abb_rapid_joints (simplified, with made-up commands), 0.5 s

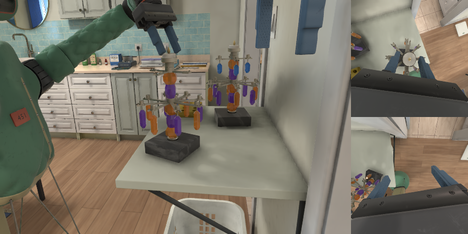R joints -24 133 33 93 128 -89 24, 731 -447 325, 0 0 -100, 0 -100 0, 110. L joints 123 30 -89 118 -77 69 45, 599 -97 300, 33 -37 -87, -74 -67 1, 49. Torso joints 475. Base. Camera 552 -799 345, 8 94 -32, 99 -9 -4
T_ROB_R: MoveAbsJ [-23.8,133.0,32.9,93.3,128.5,-89.1,24.3], v10, fine, tool0;
T_ROB_R: g_MoveTo 110.0;
T_ROB_L: MoveAbsJ [122.9,30.1,-89.0,118.0,-77.1,69.2,44.7], v10, fine, tool0;
T_ROB_L: g_MoveTo 48.9;
Set_torso [474.5];
Set_base [0.0,0.0,0.0];

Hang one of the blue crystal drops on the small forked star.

T_ROB_R: MoveAbsJ [-23.8,133.1,33.0,93.3,128.5,-89.0,24.4], v10, fine, tool0;
T_ROB_L: MoveAbsJ [124.5,33.3,-88.5,116.3,-70.9,74.2,43.1], v100, fine, tool0;
T_ROB_L: g_MoveTo 42.9;
